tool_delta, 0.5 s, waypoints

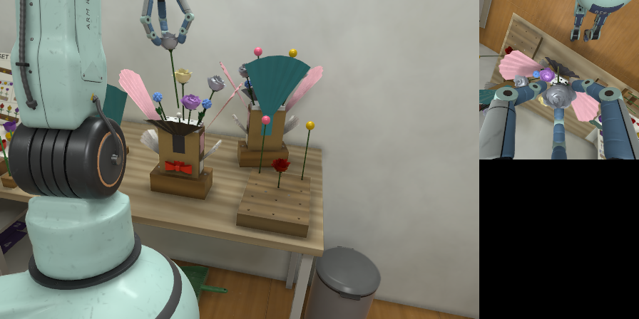R -159 155 874, 13 98 -12, -97 15 18, 46, tips 0 -30 146, 27 16 146, -26 15 147. Base. Camera 570, 3 47 88, 100 -7 0

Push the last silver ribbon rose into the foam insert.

R419577522517502502497t500501500i499499500m501499500
